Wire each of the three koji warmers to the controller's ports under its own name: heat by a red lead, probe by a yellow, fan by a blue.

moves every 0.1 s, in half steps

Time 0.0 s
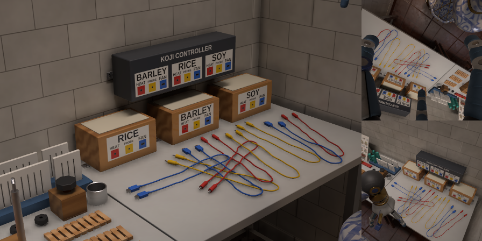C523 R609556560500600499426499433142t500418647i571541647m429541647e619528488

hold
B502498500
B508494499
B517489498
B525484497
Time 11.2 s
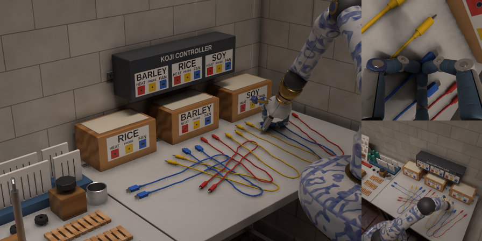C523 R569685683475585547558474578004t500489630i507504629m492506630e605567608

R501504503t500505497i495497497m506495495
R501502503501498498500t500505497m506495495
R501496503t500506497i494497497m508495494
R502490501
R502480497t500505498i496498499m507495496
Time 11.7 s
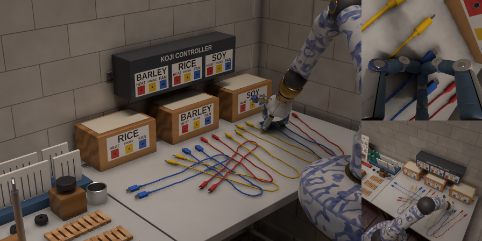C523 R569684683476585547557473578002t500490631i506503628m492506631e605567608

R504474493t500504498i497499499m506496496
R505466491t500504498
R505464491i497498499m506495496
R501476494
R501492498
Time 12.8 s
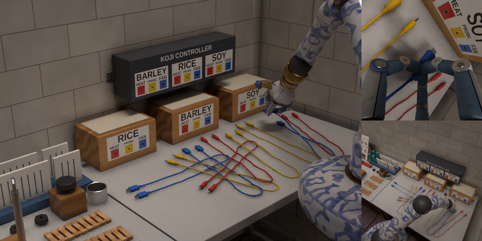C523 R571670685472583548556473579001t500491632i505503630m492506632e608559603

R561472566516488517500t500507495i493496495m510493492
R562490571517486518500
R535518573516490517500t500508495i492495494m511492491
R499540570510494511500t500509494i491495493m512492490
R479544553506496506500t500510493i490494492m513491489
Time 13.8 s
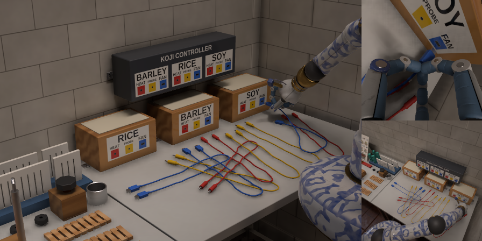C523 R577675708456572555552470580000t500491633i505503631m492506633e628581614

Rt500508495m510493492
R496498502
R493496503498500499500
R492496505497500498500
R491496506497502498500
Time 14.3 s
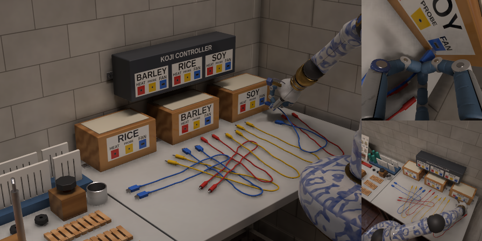C523 R576675709457572554552471581000t500491633i505503631m492506633e625580614

R491498506
R490498508
R492500509
R492500509
R493498507i492495494m511492491
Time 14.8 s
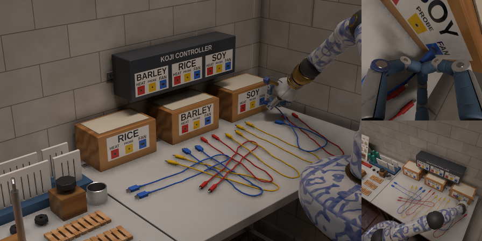C523 R575674710458573553552471580000t500491633i505503631m492506633e621580615

Rt500509493i491495493m512492490
R496500507500500500500t500510493i490494492m514492489
Rt500511492m514491488
hold
hold
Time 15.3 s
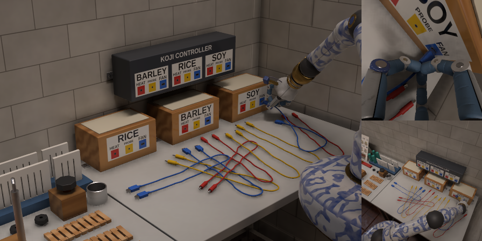C523 R574674710458573553552472581000t500491633i505503630m492505633e621580615

hold
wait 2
R497502505
R499502502
R503502499
R505500496
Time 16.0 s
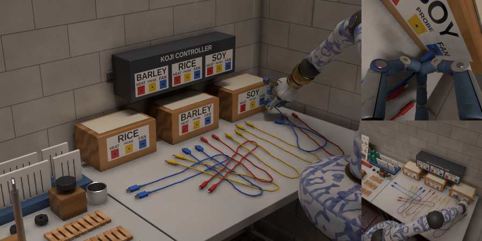C523 R574675710458573553552472581000t500491633i505503631m492505633e621580615

R505500496500498500500
Rt500508495i493496495m511494492
hold
hold
Rt500508494
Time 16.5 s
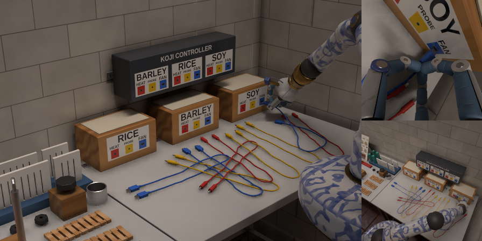C523 R575675710457573553551471581000t500491633i505503631m492505633e622580615

R500500500498498503500
R500498500497496508500
R503498499496492510500
R506498499496490510500
R500500500497492508500
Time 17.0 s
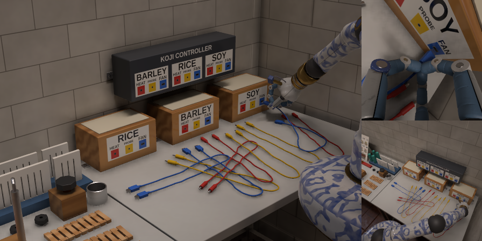C523 R575674709449571548548477585000t500491633i505503631m492505633e626583615

R497500505
R496498507
R493498507
R494500506
R495500504t500509493i492495493m512492490
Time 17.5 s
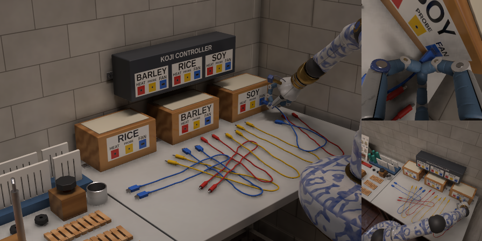C523 R574674711448571548548478585000t500491633i505503631m492505633e625585616

Rt500510493i490494492m513492489
Rt500511492i489493491m515491488
hold
R494500506
R491502506501500503500
R488502509
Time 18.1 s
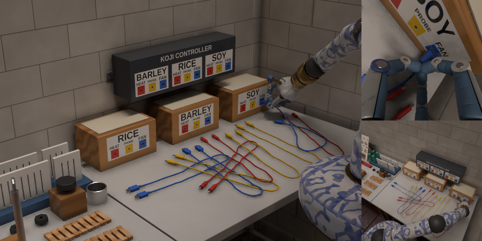C523 R574674711448571548548478585000t500491633i505503631m492505633e625585616

R488500512
R487500513
R484500514
R482500515
R484500514
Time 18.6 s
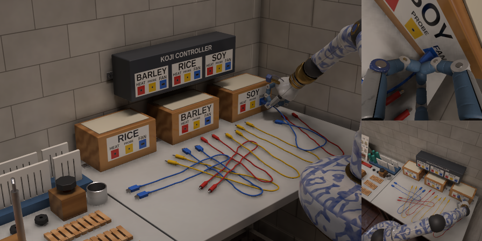C523 R573674712448571548548478585000t500490633i504502630m491504633e624587617

R483500516
R482502517
R480502521
R497502501500500500500
hold
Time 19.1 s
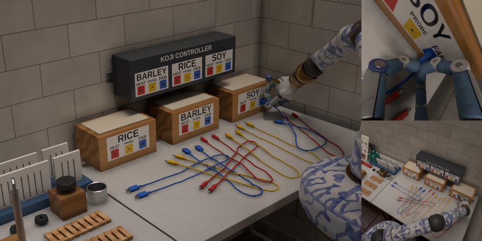C523 R573674713448571547548478585000t500490633i504502630m491504633e624587617

hold
hold
hold
hold
R496502500
R498502496
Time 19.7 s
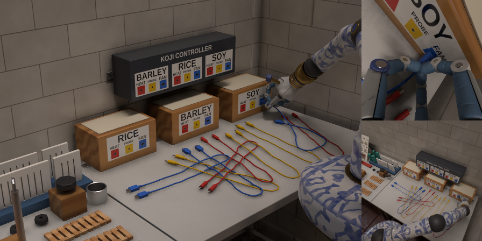C523 R573674712448571547548478585000t500491633i504503631m491505634e624586617

R501502494
R501500494
hold
R502500497
hold
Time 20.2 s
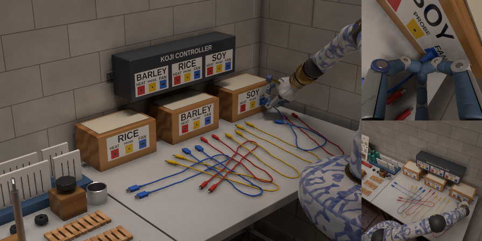C523 R573675712448571548548478585000t500491634i505503631m492505634e625586616

hold
R500498500
Rt500512491
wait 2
Rt500511492
R504500498t500506495i495497495m508494492
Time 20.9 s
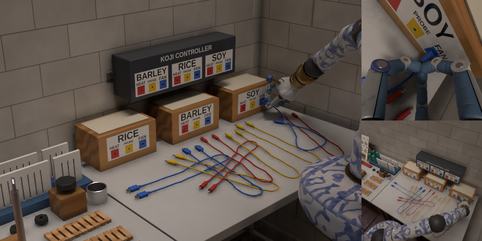C523 R573674712448571547548478585000t500491634i505503631m492505634e625586616

R505500496t500498498i504502500m500499497
Rt500494499i508504501m495502499
hold
hold
hold
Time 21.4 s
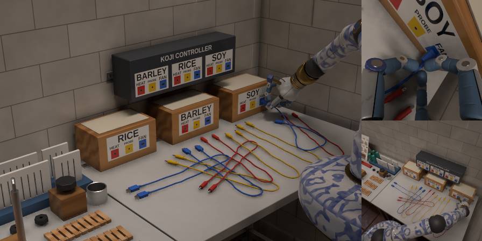C523 R574674711448571547548478585012t500486633i512507632m488507633e625585616

hold
hold
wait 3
R511482486500502500500t500497500i503502500m497502500
R517464468501502498500
R505456439499504497500t500497500
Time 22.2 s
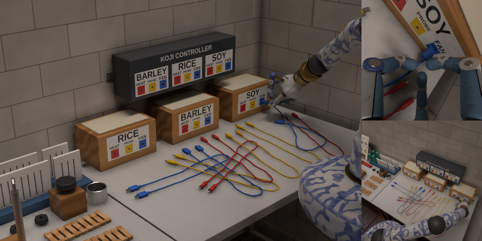C523 R576671708448571548549478584017t500483633i514508632m486509633e628580614

R476462417498506496500
R448476405498506496500
R430492405498506496500
R421502411496506495500
R415502412496506495500
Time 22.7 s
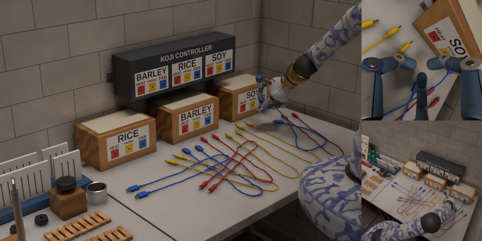C523 R561666683455574550553477582020t500482633i516509633m484509633e628565605

R408500417497508493500
R404502424495512492500
R397504431495516490500e379468479
R394504439493516489500e364472470
R390504442493518489500e359482462
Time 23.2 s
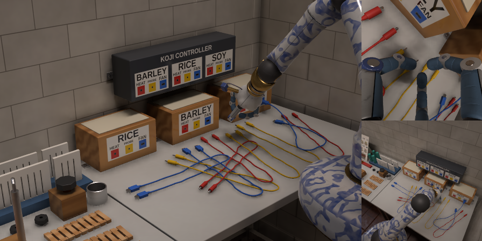C523 R535667664468579552561475575020t500482633i516509633m484509633e603558601

R389508443494518487500e373498466
R399528442494516487500e396524482
R414548445495514490500
R441552459497510493500
R466544472498506496500
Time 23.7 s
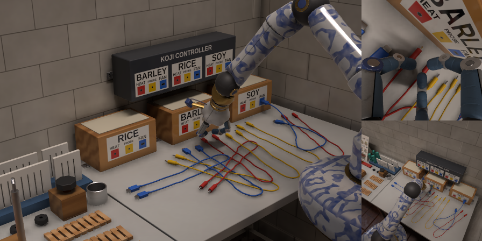C523 R515675652481583552567472569020t500482633i516509633m484509633e577564597

R487526487
hold
hold
hold
R501502503500504500500t500498500i502501500m498501500
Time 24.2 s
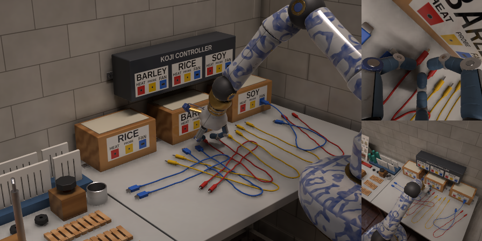C523 R513679650482584552568472568020t500482633i516509633m484509633e575566597

R500504504500512500500
R500506507502518501500t500498500
R499504509502520501500
R499506509502520501500
R499506509502520501500
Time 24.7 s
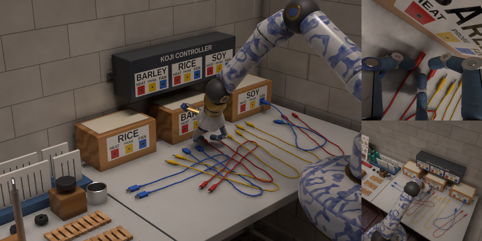C523 R513680653490583555578472556024t500480633i517510633m483510633e572569598

R500508507502518501500
R499508506502514501500
R501510503500508500500
R499510502500504500500
R499508502
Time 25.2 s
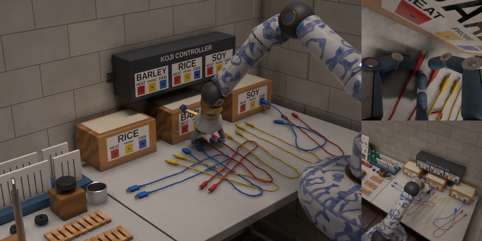C523 R513683654495583556583472548025t500480633i517510633m483510633e569572598

R500508500
R500508500
R500506500
R500500500m499500500
hold
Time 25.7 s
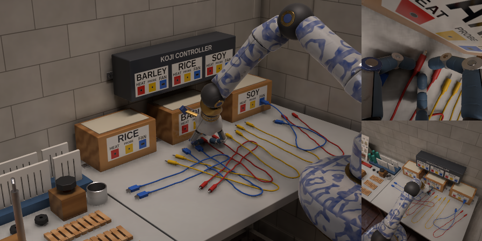C523 R513684654495583556583472548024t500480632i517510633m483511633e569573598

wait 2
Rt500499501
hold
R498500499500496500500t500501500i499500500m500499500
R498502496501488498500t500503499i497498498m503498498
R498504496501482498500t500505497i494496496m506496496
R500506496500478500500i493496496m507496496
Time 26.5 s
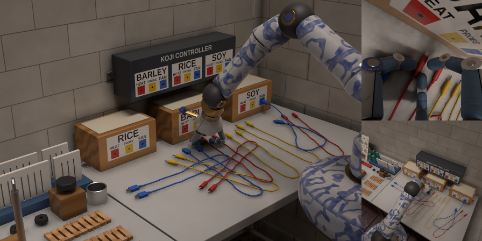C523 R513684653491583556579472554019t500483631i515508631m485509631e569572598

R502508497500478500500t500503499
R504510498501478498500m503498499
R503510499501480498500t500501501i498499500m502498500
R503510499501488498500t500501501i498499500m502498500
Rt500501501i498499500m502498500
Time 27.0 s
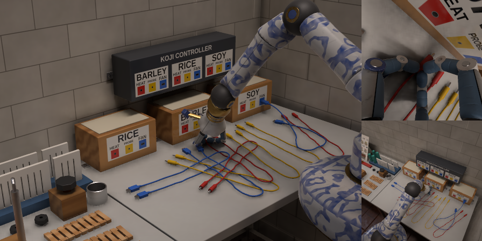C523 R512684652482583553569472567008t500487630i509505629m490506629e572571599

R502508501501498498500t500502500i498499500m502498500
Rt500502500i498499500m503497499
hold
hold
R505508503
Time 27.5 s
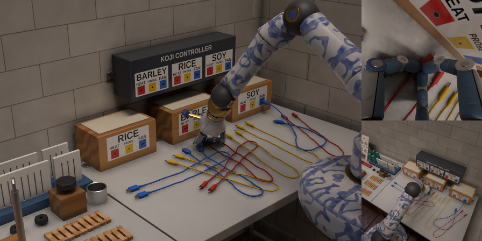C523 R512684652482583553569472567006t500488631i508505629m491506630e572570599

R508506503t500505498i496497499m506495496
R508500503t500506497i494497498m507494495
R505494503t500507496m507494494
R503484499t500508495i496498499m507493494
R503474495t500505498i498499500m505495497
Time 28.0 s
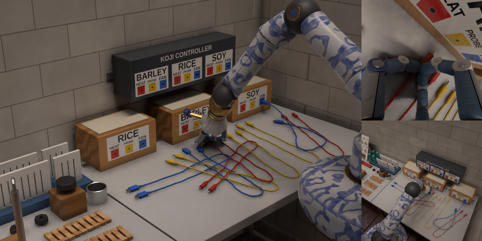C523 R514683653482583553568472567002t500489631i505503628m492507630e573569598

R504464493
R505464496i498499499
R504476498t500506497i497499498
hold
hold
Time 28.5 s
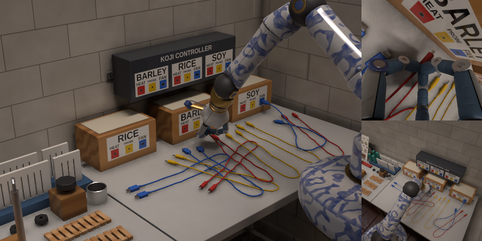C523 R514676652482582554568471567002t500489632i505503629m492507631e575564596

Rt500504497i498499499m504495497
R498496499t500504498i498499500
R497478498500498500500t500504497
R493460493502494501500t500505497i497499498m505494496
R486452470503480502500t500507496i496498497m507494495
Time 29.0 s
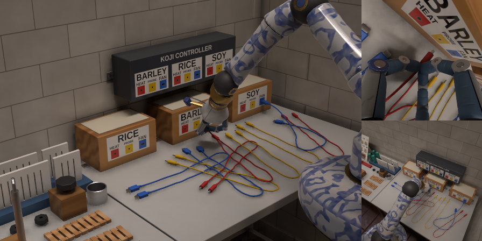C523 R514672651481582554567471568002t500490633i505503630m492507632e576561594

R478458451508468503500t500508495i494497496m508493494
R469492459508466503500m509492493
R461526483505470503500
R465540507503480502500t500508494i493496495
R477534519
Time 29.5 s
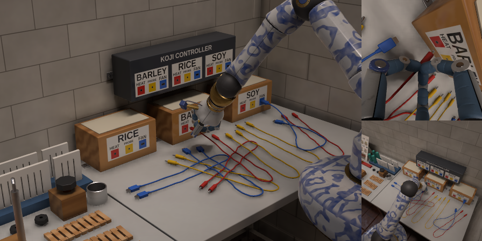C523 R505672644466579551549468582001t500490633i505503630m493507632e576561594

R487520513t500510493i492496494m511491491
Rt500508495i494497496m509492493
hold
hold
R500498507501502503500
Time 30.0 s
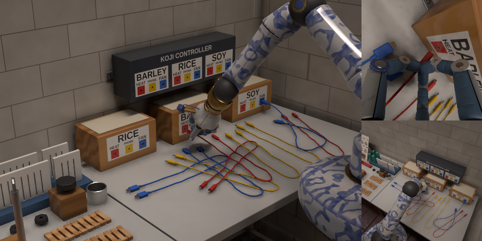C523 R503675646465579551548468582001t500490633i505502630m493507633e575564595

R497498512501506506500
R494498513
R493498512
R494498510
R495500509
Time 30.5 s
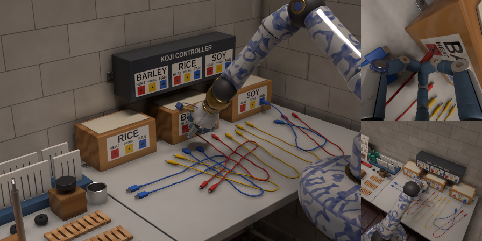C523 R502674649464577552551469580001t500490633i505502630m493507633e574565596

R494500506t500509494i493496495m510492492
Rt500510493i492496494m511491491
Rt500511492i491495492m512490489
Ri490495492m513490489
hold
R496498507
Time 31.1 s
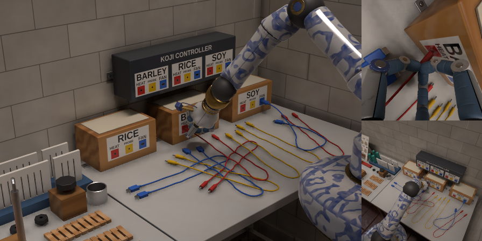C523 R502674649464577552551469580001t500490633i505502630m493507633e574565596

R494500510501500498500
R493500512
R492500514
R491500515e499510506
R491500515
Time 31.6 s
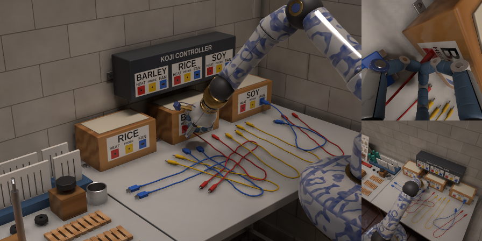C523 R500674651465578552551469580001t500490633i504502630m492508633e573566596

R491500515
R488502519
R488502519
R486502522
R498504503500500500500
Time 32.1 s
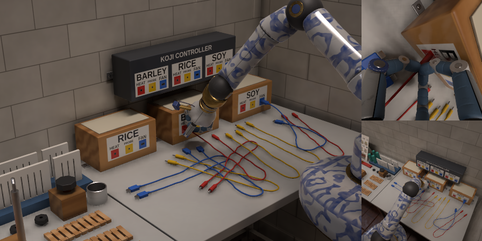C523 R500674651465578552550469581001t500489632i503502629m491508633e573567596

R501502503
hold
R499502506
Rm514488487
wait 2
R502502504
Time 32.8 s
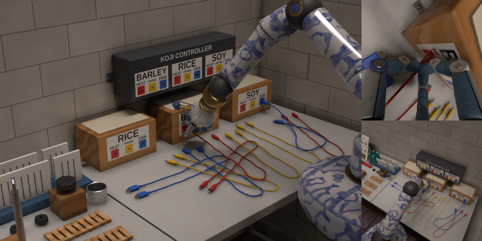C523 R500674651465578552550469581001t500490632i502502629m491508634e573566596

R504502500
R507502497
R507500497i493495493m513488488
R505500496t500508495i496497496m509490492
hold
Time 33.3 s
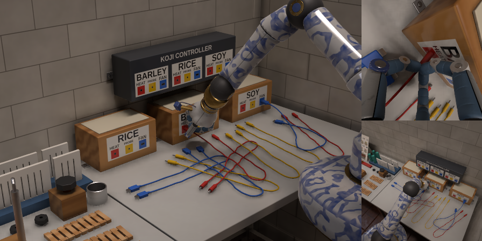C523 R501674650465578552550469580000t500490632i503502630m493508633e574566596

hold
Rt500507496i497498497m508492493
Rt500503498i500500499m504495496
Rt500499500i504502501m499499500
Rt500495500i508504502m495500500
Ri507504502
Rm496500499
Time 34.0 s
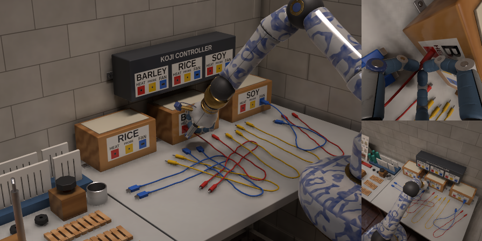C523 R501674650465578552550469581009t500487633i510505632m490507633e574566596

hold
hold
Ri501501500m499500500
R501500498
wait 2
R514488485t500499500i501501500m499501500
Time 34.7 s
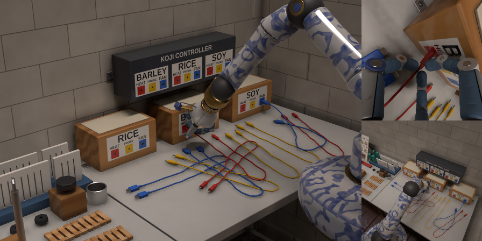C523 R501674650465578552550469581013t500485633i513507632m488507632e574566596

R527476467t500497500i503502500m497502500
R539462444500494500500
R537458429498488499500
R500470425494472494500t500499500
R458492427491458492500
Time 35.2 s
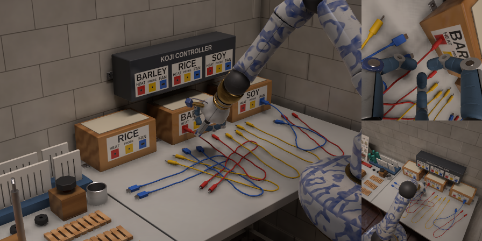C523 R507666635461579547541469586019t500483633i515509632m485509632e580554589

R438518433491454492500e471506487
R444534439494458491500e463520498
R465542455494472494500
R485542472497486498500
R496526488
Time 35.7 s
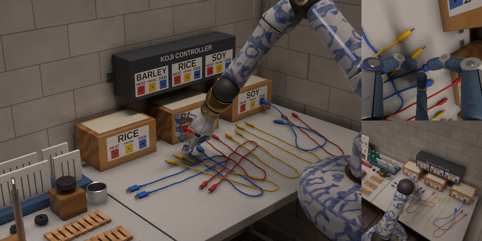C523 R496673622454584530513473595020t500482632i515509632m485509633e574558590

R499508497500498500500
hold
hold
R500500500
R500504500
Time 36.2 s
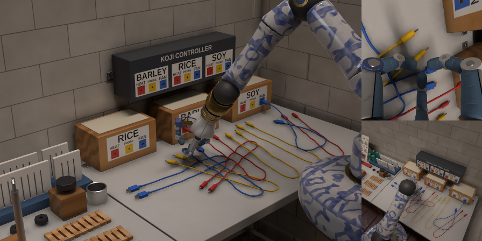C523 R496676621454584529511473596020t500482632i515509632m485509633e574559591

R497508501
R496510502502500501500
R496510502
R497510501
R497510501499500502500
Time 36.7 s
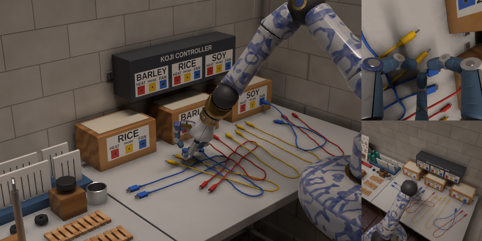C523 R495679621454583530512472595020t500482632i515509632m485509633e574562593

R496510502
R496508502502500501500
R497510501502500501500
R497510501
R499510502
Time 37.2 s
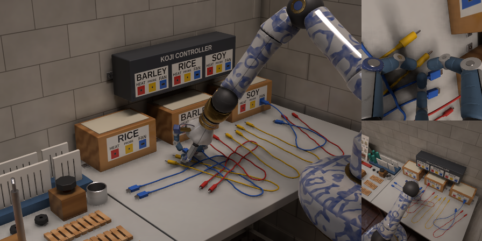C523 R494681621453583530512472595020t500482632i515509632m485509633e574565596

R498510499
R500510500
R499510502
R499508502
R500508500
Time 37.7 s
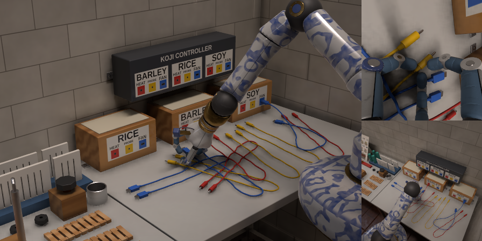C523 R494684622453583530512472595020t500482632i516509632m485509632e573568598

R500508500
R500500500m499500501
hold
Rm498499501
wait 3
R498504499t500502500i499499500m500499501
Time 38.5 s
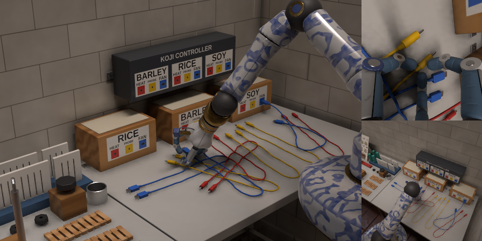C523 R494684621453583530512472595019t500482632i515509632m485509632e573568597

R498510499t500501500m500499500
R497512501501500503500t500503499i496497498m503497498
R496516502t500503498i495497497m504496497
Rt500503499i495497497m505495497
Rt500503499i496498497
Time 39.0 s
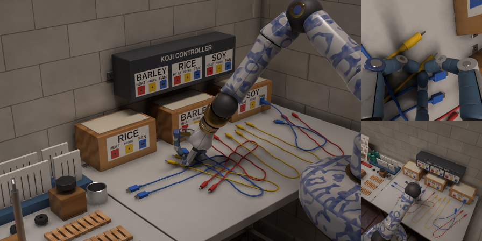C523 R493684621452582530512473595008t500487629i510506630m491507629e574569599

Rm502497499
Ri497499500
Rt500502501i498499500m501497500
hold
Rt500501501i500500501m500498501
